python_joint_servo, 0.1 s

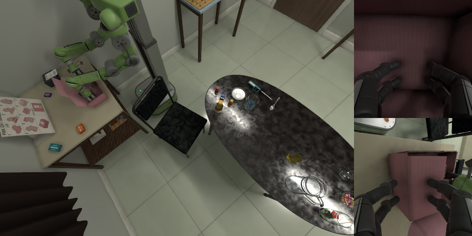R joints 9 -18 82 39 89 -130 -42, 500 -102 88, 3 65 -76, -1 76 65, 54, tips 19 -36 146, 18 35 146, -18 37 146, -18 -35 147. L joints -17 -1 69 32 43 -123 -30, 532 58 17, 1 -1 -100, -1 100 -1, 46, tips 19 31 146, 18 -31 146, -18 -31 146, -18 31 146. Torso joints 647. Base. Camera 209 1085 1092, -12 -34 -93, -79 60 -13
right.servo_j([0.161, -0.316, 1.423, 0.673, 1.551, -2.274, -0.738])
right.gripper.move(0.054)
right.move_thumb(0.019, -0.036, 0.146)
right.move_index(0.018, 0.035, 0.146)
right.move_middle(-0.018, 0.037, 0.146)
right.move_ring(-0.018, -0.035, 0.147)
left.servo_j([-0.297, -0.026, 1.206, 0.552, 0.744, -2.139, -0.525])
left.gripper.move(0.046)
left.move_thumb(0.019, 0.031, 0.146)
left.move_index(0.018, -0.031, 0.146)
left.move_middle(-0.018, -0.031, 0.146)
left.move_ring(-0.018, 0.031, 0.146)
torso.move(0.647)
base.move(0.000, 0.000, 0.000)

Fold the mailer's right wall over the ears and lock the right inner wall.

right.servo_j([0.095, -0.419, 1.431, 0.826, 1.396, -2.160, -0.750])
right.gripper.move(0.063)
right.move_thumb(0.019, -0.039, 0.146)
right.move_index(0.018, 0.040, 0.146)
right.move_middle(-0.018, 0.039, 0.146)
right.move_ring(-0.018, -0.038, 0.147)
left.servo_j([-0.298, -0.023, 1.176, 0.553, 0.726, -2.110, -0.538])
left.gripper.move(0.056)
left.move_thumb(0.019, 0.031, 0.147)
left.move_index(0.018, -0.041, 0.149)
left.move_middle(-0.018, -0.032, 0.147)
left.move_ring(-0.018, 0.032, 0.148)
torso.move(0.646)
